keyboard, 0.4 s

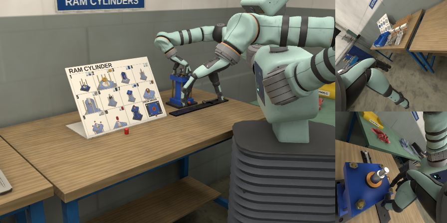R 75 420 1718, -1 100 -1, 95 0 -30, 11, tips 15 22 90, 16 56 91, 6 36 56. L 92 267 855, 0 100 0, 96 0 26, 81, tips 13 10 103, 18 -89 104, 3 -90 105. Base. Camera 576, 0 33 94, 100 -1 0

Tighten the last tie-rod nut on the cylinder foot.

R> d1 w1 q45 z2 thumb -1 1 0 index -2 2 -1 middle -1 0 3
